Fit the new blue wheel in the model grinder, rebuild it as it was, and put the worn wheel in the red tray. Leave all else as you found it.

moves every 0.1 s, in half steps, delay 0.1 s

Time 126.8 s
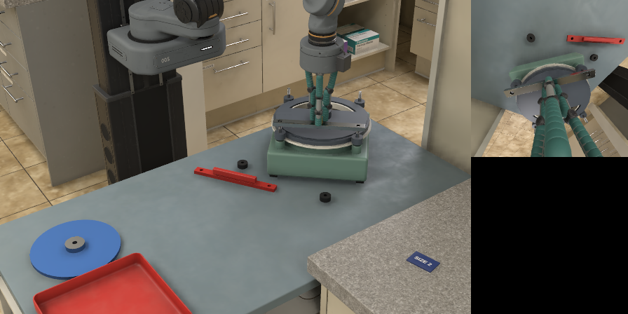C532 R547705624500600500406500465017e508604658

R481496426
R476526415
R479552419
R483568428
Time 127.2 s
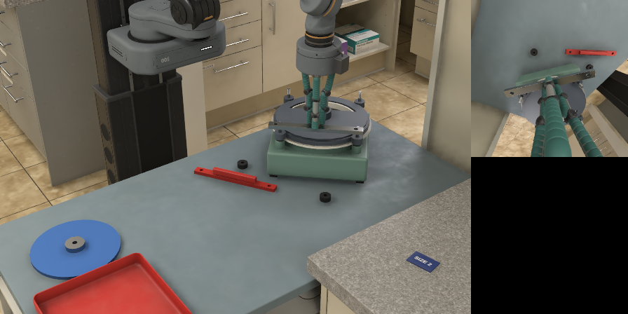C532 R543704610500600501406500465017e506609649

R483578436
R483584440
R484586442
R487584446
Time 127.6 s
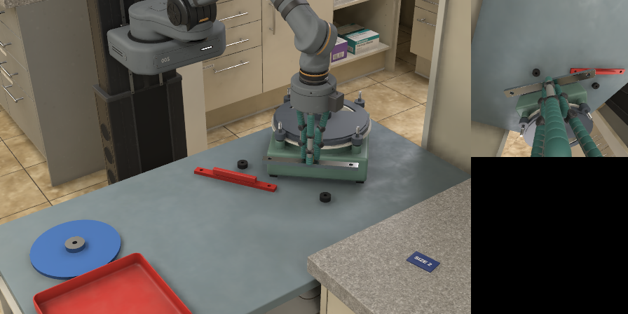C532 R539722594499600501406500465017e507625633

R491578455
R493570465
R496552478
R500536490
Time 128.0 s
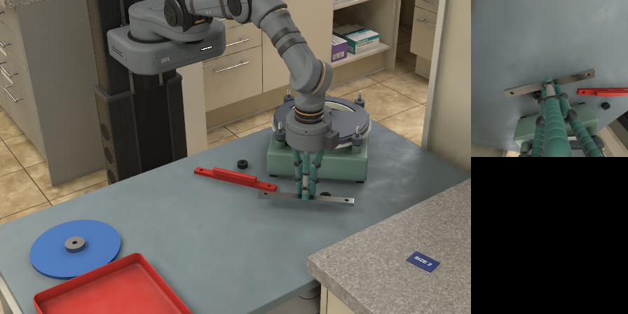C532 R537737585499600501406500465017e507636627

R501522496
R500514500
hold
hold
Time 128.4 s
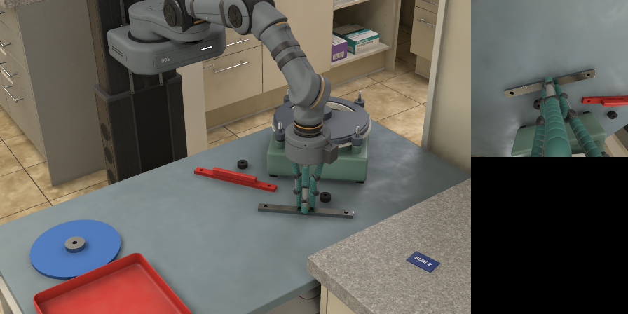C532 R537742584500600500406500465017e507640626

hold
R500504500500500500514
hold
hold
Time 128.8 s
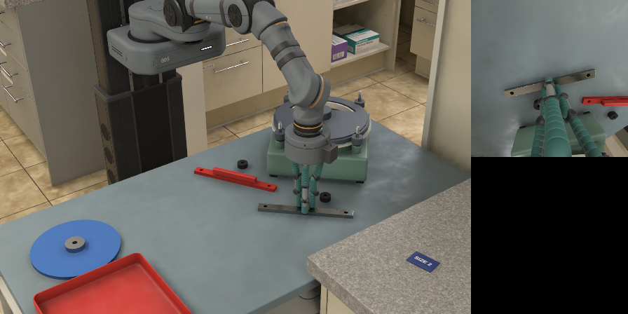C532 R536743584500600500406500465020e507640626

hold
hold
hold
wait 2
R500478500500498500500
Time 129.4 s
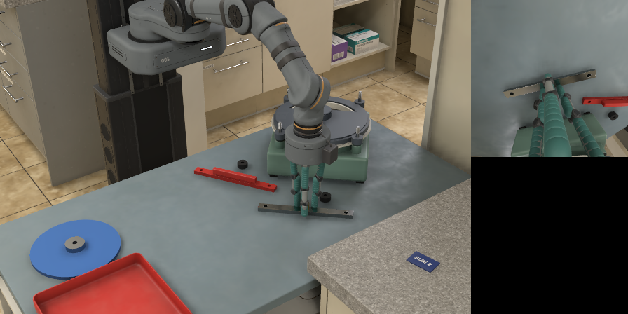C532 R537743584500600500406500465031e507640626

R500452502500494500500
R502426510500492500500
R504410522500494500534
R507404535500494500500
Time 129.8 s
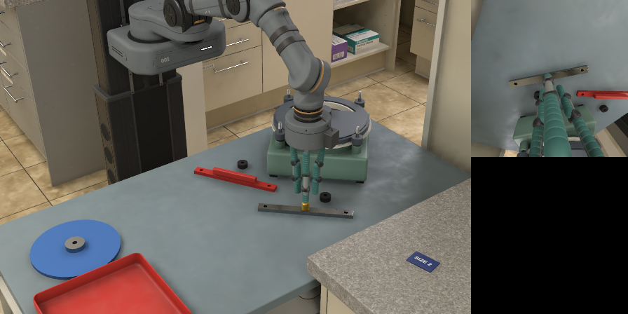C532 R537729586501600499408500461032e506629629

R509406545502494502500
R513408550502494502500
R513412554500494502500
R516424568500494502500
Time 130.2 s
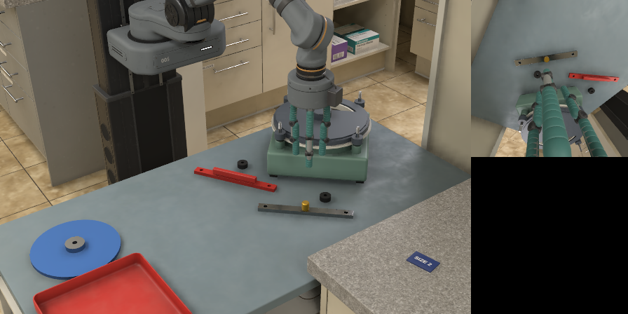C532 R539709596501600499410500457062e504615639

R519440582502494502500e506452566
R522466594502492502500
R525488601
R526500605500494502500
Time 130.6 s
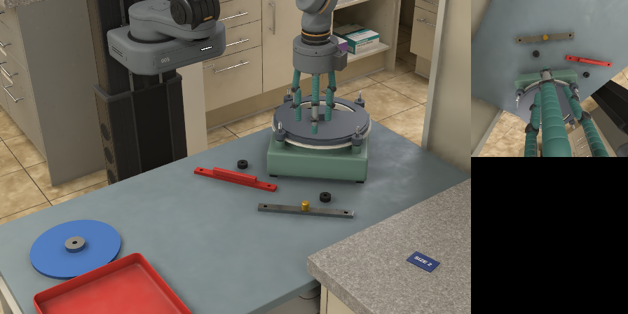C532 R543700612501600499412500453065e505607650

R524502603500492502500
R524500603502494502500
R523502601502494500500
R520512588502494500500
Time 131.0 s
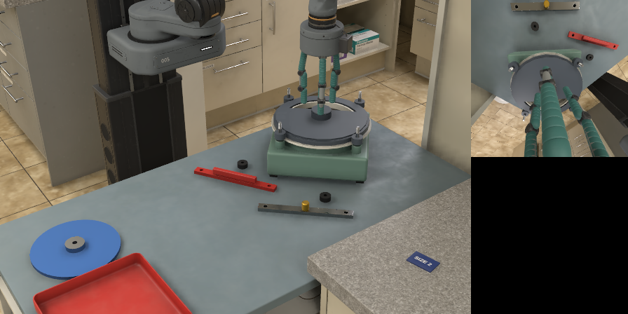C532 R548700634500600500414500449065e507600665

R515524570500494502500
R511532543500496502500
R506530519502496500500
R501518504
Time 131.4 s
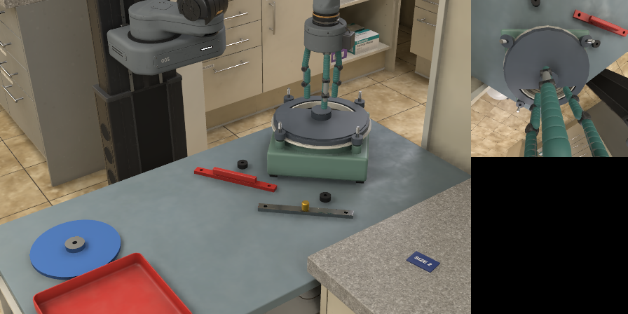C532 R551706647500600499416499446065e510599674

hold
hold
hold
hold
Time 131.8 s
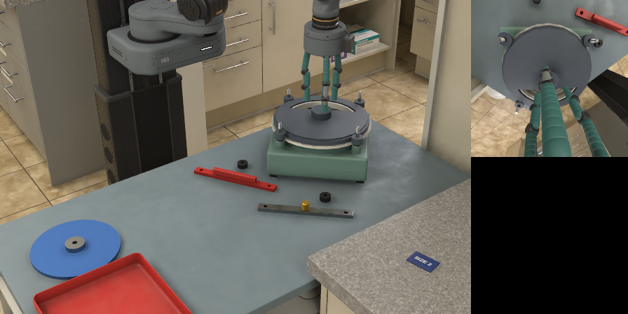C532 R551707648500600500416500445065e511600673

hold
R500514500
R500528500500502500500
R500532500
R500528500
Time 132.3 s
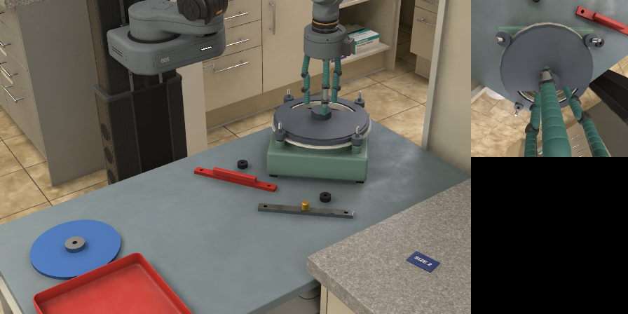C532 R551711647500600500416500446065e513601672

R500520500
R500510500
R500504500
hold
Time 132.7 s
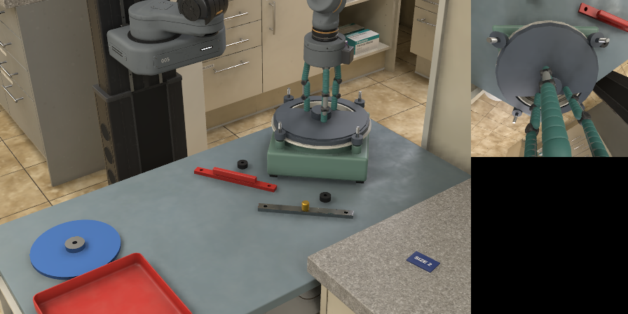C532 R551715647500600500416500446065e514602671

hold
R500500500500500500480
hold
hold
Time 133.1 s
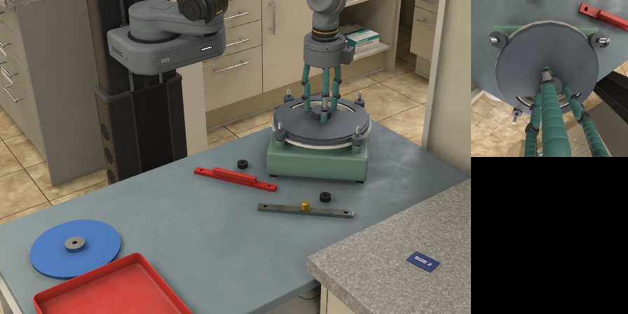C532 R551715647500600500416500446062e514602671

hold
hold
hold
R500500500500500500493
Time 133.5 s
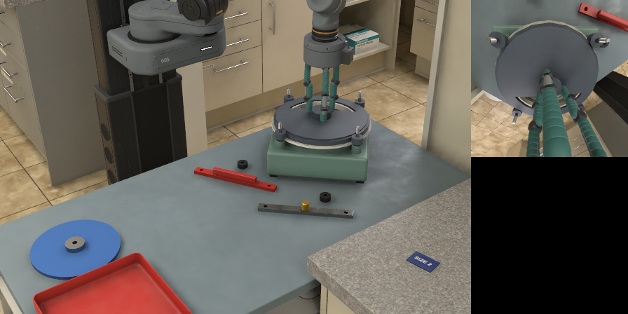C532 R551715647500600500416500446050e514602671

R500500500500500500504
hold
hold
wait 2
R500492500
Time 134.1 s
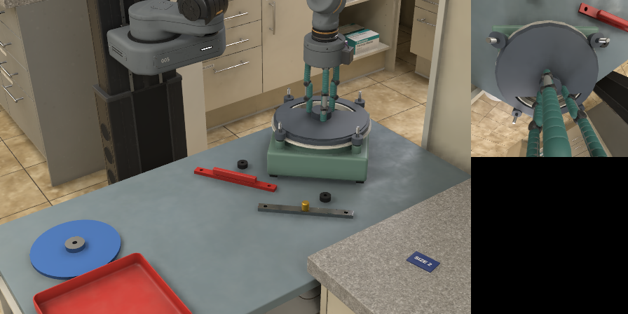C532 R551715647500600500416500446050e514602671

R500482500
R500466500
R500454500
R500446500
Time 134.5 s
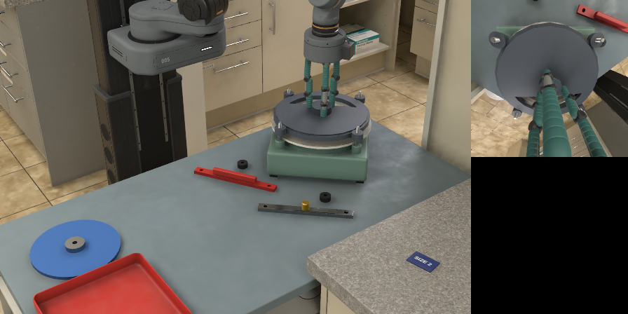C532 R551709647500600500416500446050e511600673

R497448496
R478452482
R455458462
R431470445
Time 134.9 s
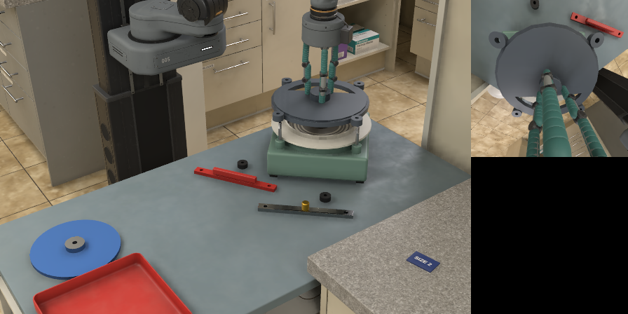C532 R547699644500600500416500446050e504596673

R417484436
R412494431
R414498430
R416498430
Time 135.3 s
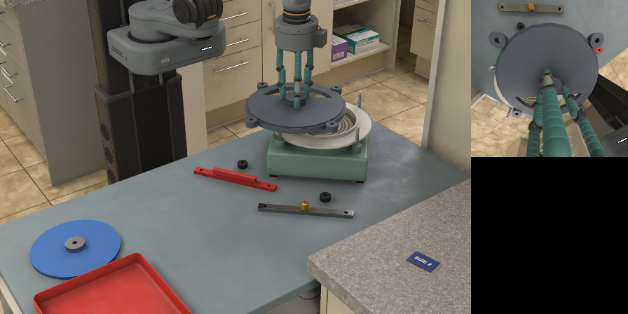C532 R531697631501600500416501446050e496594668

R414498432
R412496431
R412496431
R414498430
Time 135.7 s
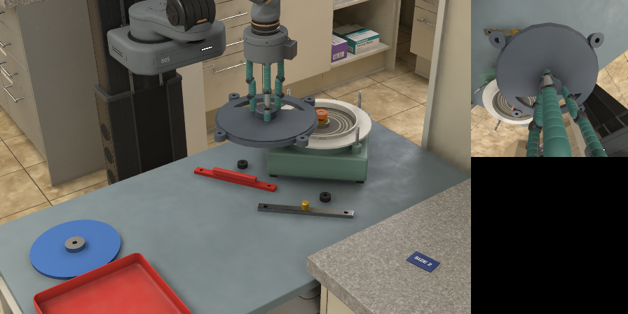C532 R512697616500600500416500446050e486593659

R416500432
R416506432
R417518434
R421536437
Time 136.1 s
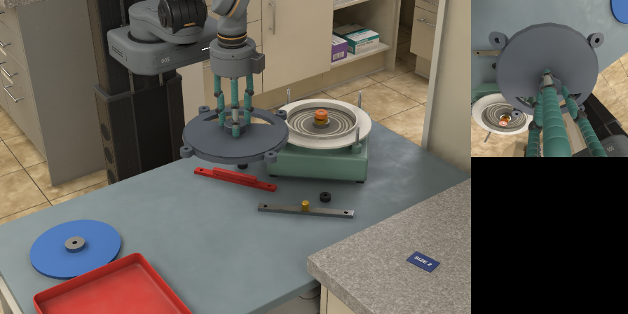C532 R492699599500600500416500446050e474596646

R429554443
R439570451
R449584460
R456590466
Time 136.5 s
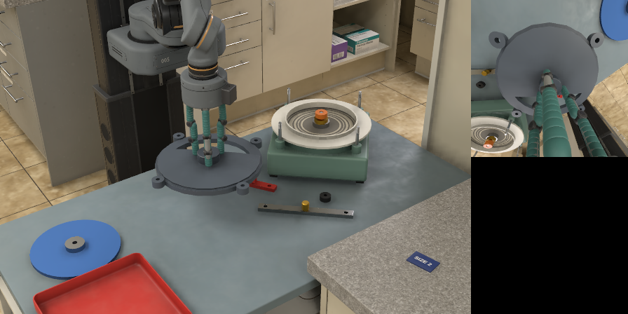C532 R479712589500600500416500446050e470601636

R461592469
R473588477
R483580485
R493560495
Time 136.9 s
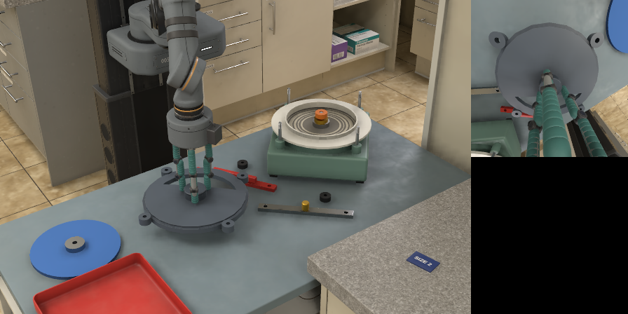C532 R472732583500600500416500446050e466612622

R498540500
R502522502
R502510500
R502502500
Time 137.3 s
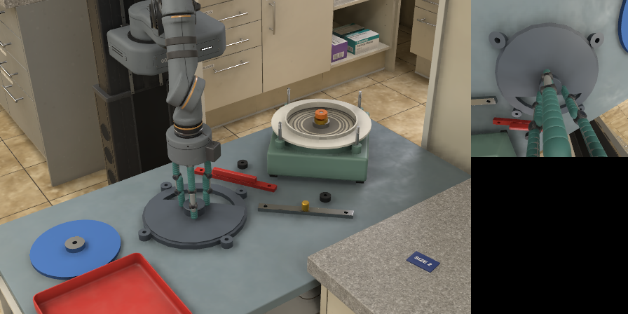C532 R471741582500600500416500446050e466619616

hold
hold
R500504500500500500515
hold
hold
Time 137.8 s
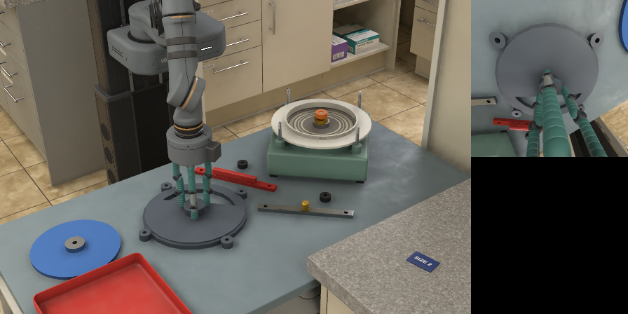C532 R471741582500600500416500446051e466619616

hold
hold
hold
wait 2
R500476502500490500500
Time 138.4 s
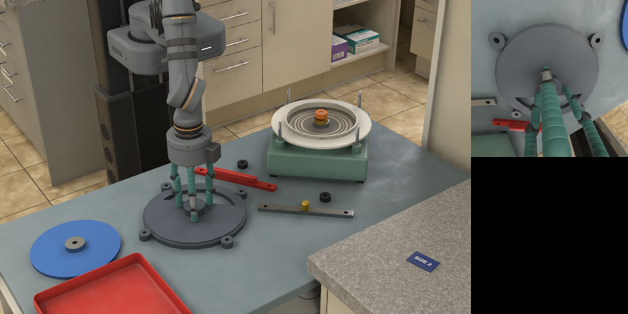C532 R471741582500600500416500446065e466620616

R505452503500482500500
R520430510500478500500
R539422520502478500500
R563428530502478500500
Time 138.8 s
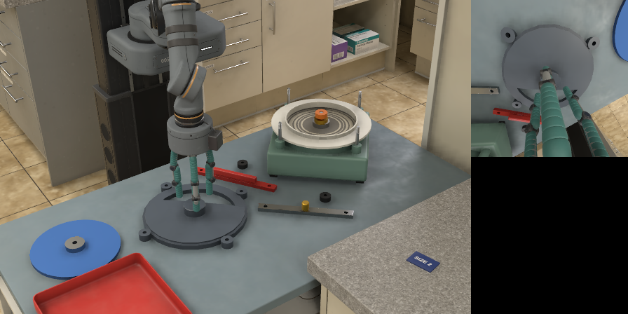C532 R474730584500600499423499436065e468610624

R577440537502480500500
R586446541500480500500
R586448541500478500500
R584448540502478500500
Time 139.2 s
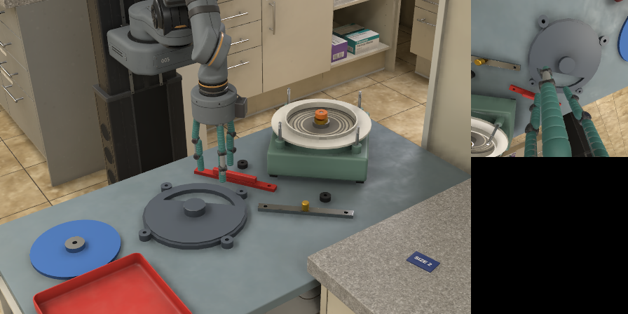C532 R491717592500600499434499425065e477603635

R584448540502478500500
R584450540502478500500
R586452541500478500500
R589462543500480500500
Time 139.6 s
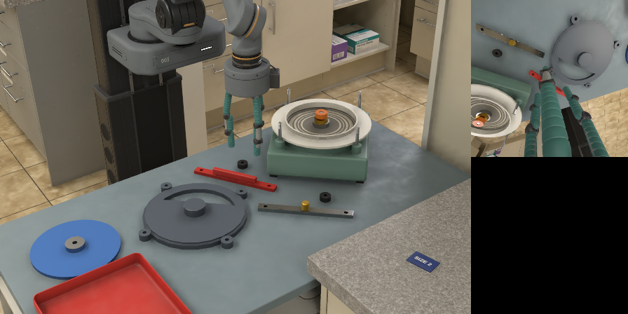C532 R509705601500600500448500415065e485599645

R591474544500480500500
R595488544502478500500
R597498545502478500500
R595506546500478500500
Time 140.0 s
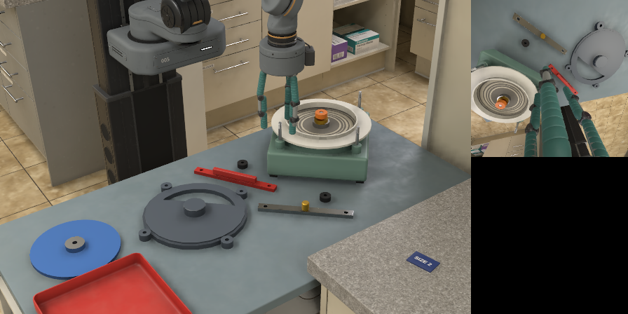C532 R529700610500600500462500407065e496601650

R591514544500480500500
R566538531500480498500
R538558517500480498500
R513556505500484498500
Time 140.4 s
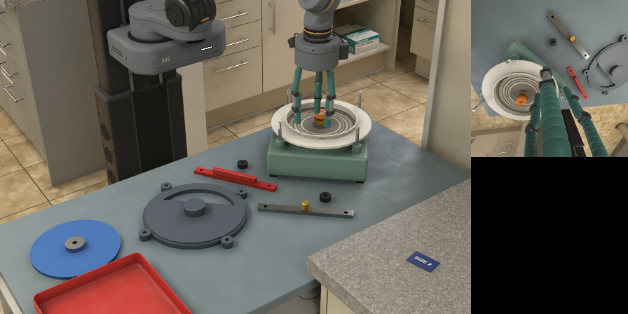C532 R545704618499600500475500403065e505605653

R504540501500490498500
R500520500
hold
hold
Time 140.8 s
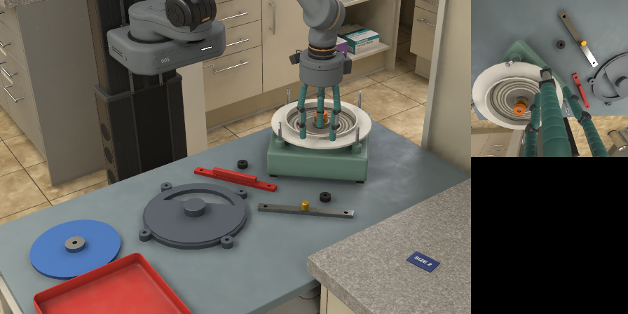C532 R547713619500600500483500401065e508609651

hold
hold
hold
R500514500
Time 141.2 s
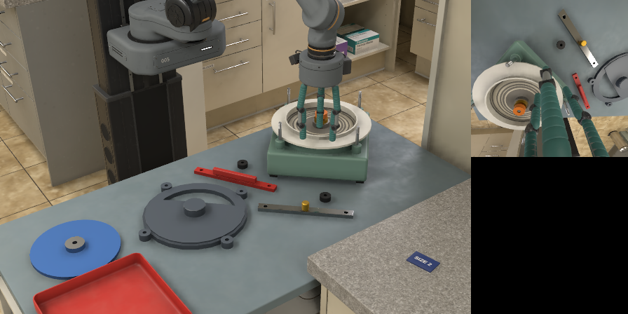C532 R547713619500600500483500402065e508609651

R498526498
R498532498
R500528500
R502520500
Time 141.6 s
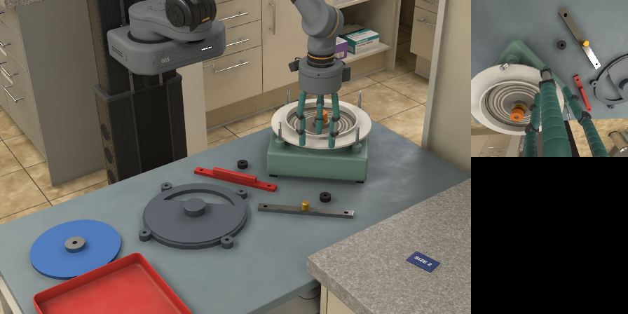C532 R546719619500600500483500402065e510611649

R502510500
R500504500
hold
hold
R500500500500500500480
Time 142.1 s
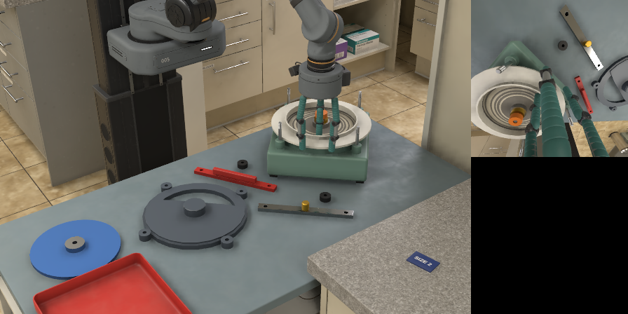C532 R546721619500600500483500402065e510612649

hold
hold
hold
hold
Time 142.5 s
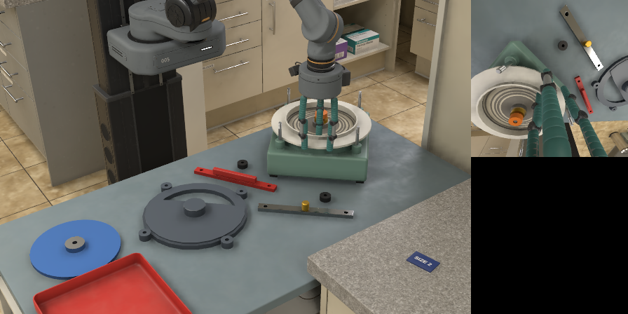C532 R546721619500600500483500402052e510612649

hold
hold
R500500500500500500490
hold
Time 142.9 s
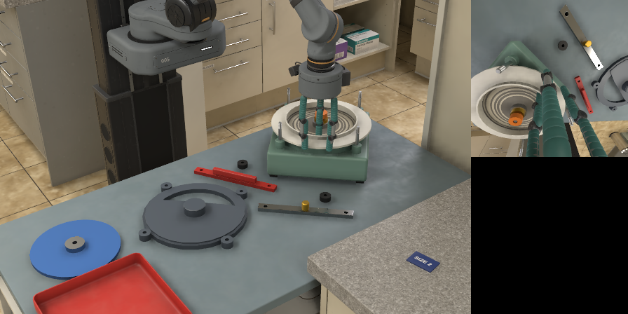C532 R546721619500600500483500402052e510612649

hold
hold
hold
R500492500
R500482500
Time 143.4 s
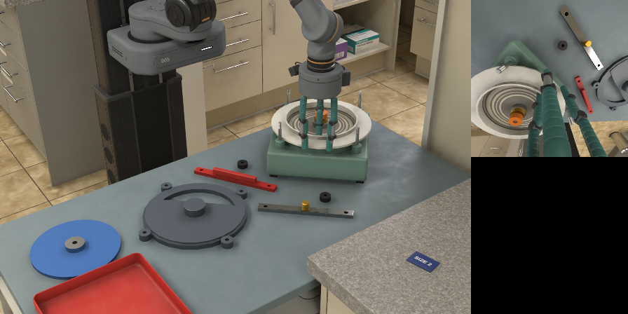C532 R546721619500600500483500402051e510612649

R500466502
R500452502
R500442500
R497442496
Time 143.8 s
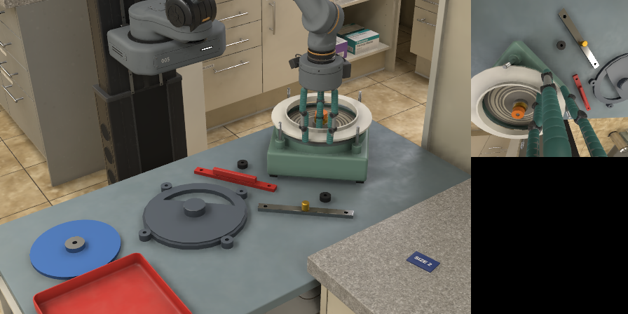C532 R546713619500600499483499401051e507607652

R482450483502496500500
R464456465502490500500
R443472444502476500500
R430488431502460500500
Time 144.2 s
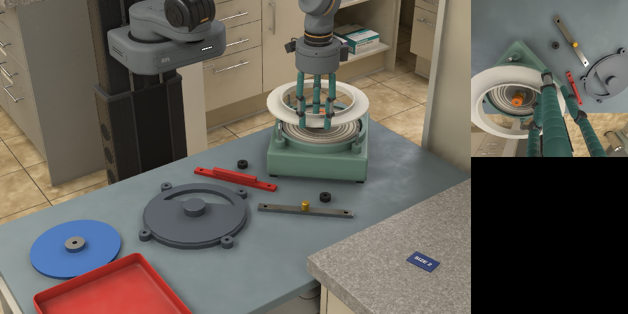C532 R541702614500600499489499401051e501604649

R428498429502446500500
R431500433502436500500
R436500438502432500500
R439500441502434500500
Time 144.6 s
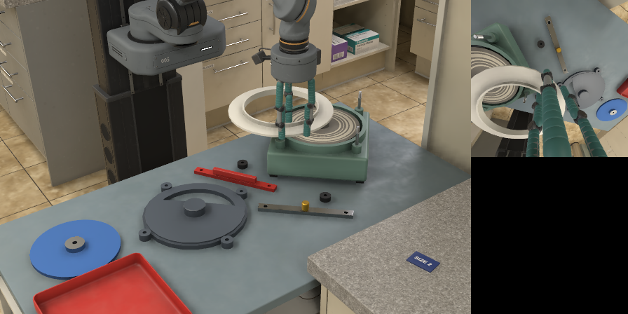C532 R528702600500600499525499403051e493605642

R439504441502434500500
R438510439502436500500
R439530441502442500500
R441552443500448500500
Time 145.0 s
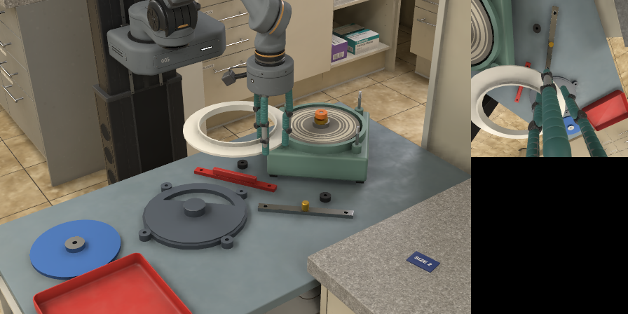C532 R515703587500600500569500427051e485608633

R451572451500460502500
R459582461500474502500
R464588467500484502500
R465588469500488500500
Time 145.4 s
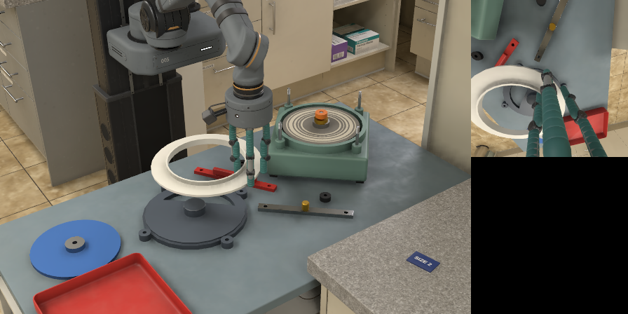C532 R503720575500600500588500453051e479619620

R472582475500494500500
R480574484
R490554492498500502500
R497536496
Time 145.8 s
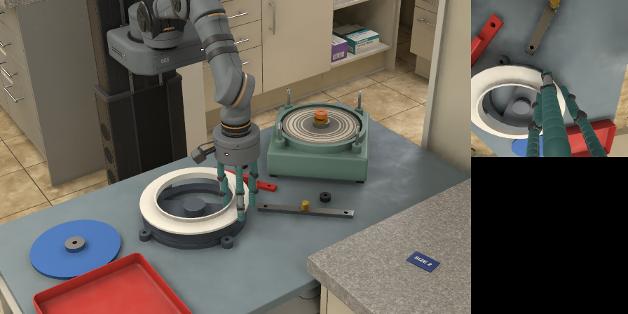C532 R497737570501600501590499457051e478629613

R500520502
R500512502500500502500
R500506502
hold
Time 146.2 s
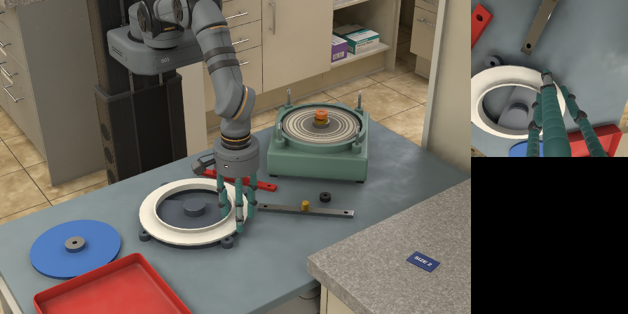C532 R497741570500600499590500457051e479631613

hold
R500504502502498500514
hold
hold
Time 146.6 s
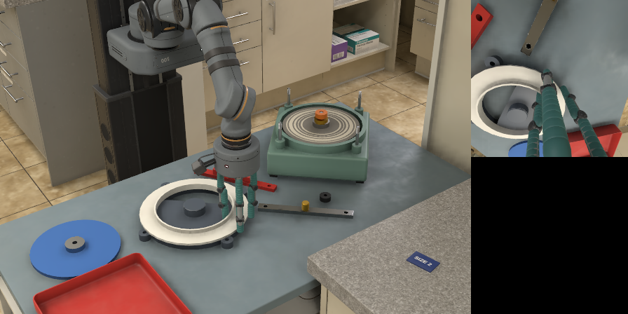C532 R497742570500600499591500458056e479632613

hold
hold
hold
R500482500
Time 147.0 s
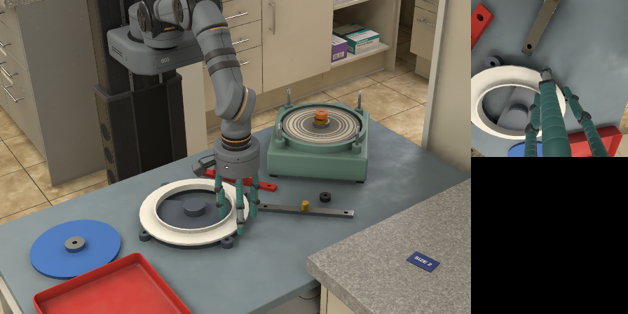C532 R497742570500600500591500458066e479632613

R500458502500508500500
R506436509500546500500
R515424521500588502475
R529426539500610502500e526442546
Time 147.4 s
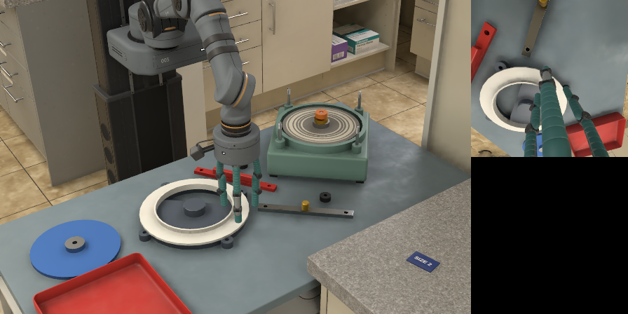C532 R498732571500600500579499438066e478626615

R540436555500614502500
R546442566500614502500
R546444566500614502500
R544446564500614500500
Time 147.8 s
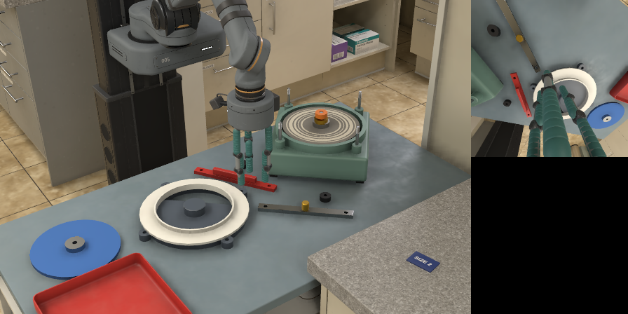C532 R508716585500600499495499400040e485611630

R546446564502614500500
R546446566502614502500
R547450568502614502500
R550460571500614502500
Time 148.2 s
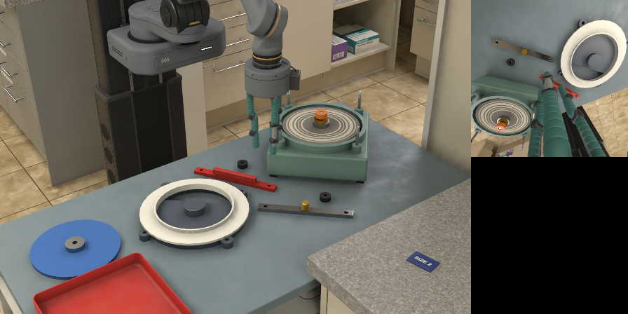C532 R518705599500600500422500437040e490603643

R552470573500614502500
R555484576500614502500
R555494578500614500500
R555500578500614500500
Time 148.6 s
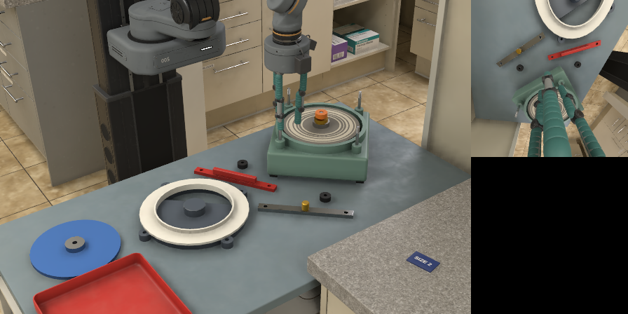C532 R529700616500600500401500517040e497599657

R553500579500614500500
R555500578500614500500
R555500578500614502500
R555502578500614502500
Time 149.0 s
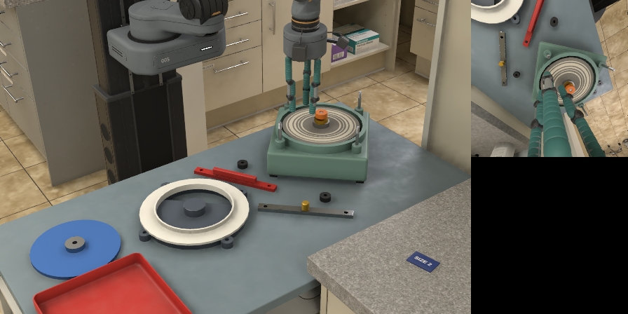C532 R540700631500600500438500579040e503598666

R554506574498614500500
R544520562498614500500
R532532544500608500500
R517536523500582500500
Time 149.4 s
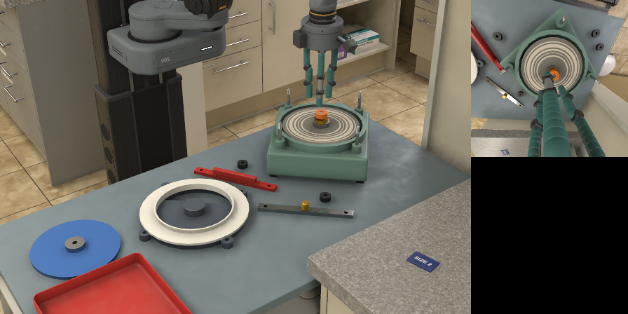C532 R550704646500600500527500596041e512601679

R506530507500550500500
R500516502500522500500
hold
hold
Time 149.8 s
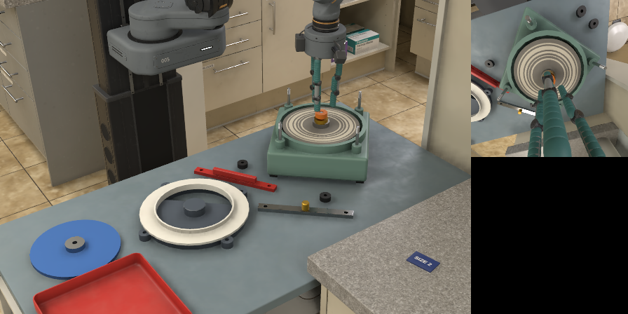C532 R551708647500600500548500588041e514603679

hold
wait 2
R500514500
R500526500
R500532500
